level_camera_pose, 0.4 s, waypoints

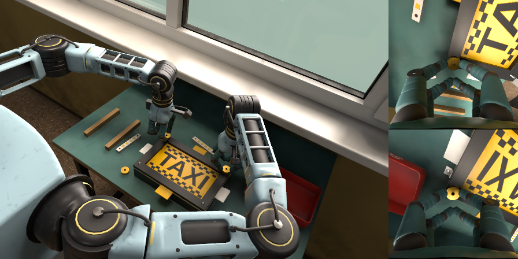R 163 652 500, 0 100 0, -100 0 9, 18, tips 19 -17 130, 19 17 131, -19 5 126, -19 -5 126. L -42 652 608, 0 100 1, -31 1 -95, 18, tips 18 17 130, 19 -17 130, -19 -5 126, -19 5 126. Base. Camera 731, 7 72 69, 100 -10 0
R541663375500600500400500509018t500500500i500500500m500500500r500500500 L489663402500600501469501405018t500500500i500500500m500500500r500500500 B500500500

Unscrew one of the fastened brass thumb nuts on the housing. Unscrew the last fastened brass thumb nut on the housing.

R536663373500600500445500416003t500519491i500468482m500483489r500518489 L490663397499600500569500428003t501476489i500536479m500522486r500478486
